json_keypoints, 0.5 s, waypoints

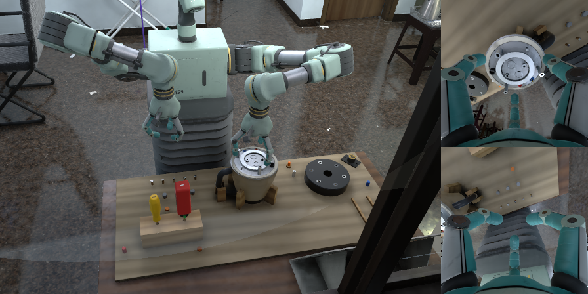R 344 -99 276, 0 0 -100, -76 -65 0, 44, tips 0 -30 133, 26 15 132, -26 15 133. L 407 175 232, 0 0 -100, -6 -100 0, 105, tips 0 61 147, 53 -30 147, -53 -30 147. Base. Camera 1312 -103 1046, -75 14 -65, 16 99 3
{"right": {"points": [344.4, -98.3, 396.1, 368.9, -77.6, 276.1, 320.0, -119.4, 276.1], "thumb": [0.0, -30.1, 132.7], "index": [26.0, 15.0, 132.3], "middle": [-26.2, 15.1, 133.2]}, "left": {"points": [407.7, 174.1, 351.9, 403.4, 112.1, 231.6, 411.1, 237.2, 232.1], "thumb": [0.0, 60.7, 147.0], "index": [52.8, -30.4, 146.9], "middle": [-52.6, -29.6, 147.2]}, "base": [0.0, 0.0, 0.000]}

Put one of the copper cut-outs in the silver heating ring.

{"right": {"points": [344.1, -98.3, 396.1, 368.6, -77.7, 276.0, 319.7, -119.3, 276.1], "thumb": [0.0, -29.9, 133.2], "index": [26.1, 15.0, 132.2], "middle": [-26.4, 15.1, 133.1]}, "left": {"points": [414.8, 169.6, 361.5, 410.5, 107.2, 241.2, 418.3, 233.2, 241.8], "index": [53.6, -30.1, 146.7], "middle": [-53.2, -29.5, 147.1]}}
